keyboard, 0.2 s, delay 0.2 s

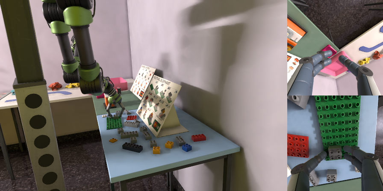R -216 463 1261, -4 100 0, -98 -4 -19, 43, tips 0 -30 146, 12 29 147, -12 29 146. L -539 128 1629, -6 92 39, -88 -23 41, 17, tips 0 18 145, 12 -16 146, -12 -16 146. Base. Camera 492, -2 26 97, 100 6 0

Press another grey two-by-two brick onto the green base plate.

R> d1 r20 s1 i1 e1 z10 L> d31 r22 w3 k1 e6 j2 z36
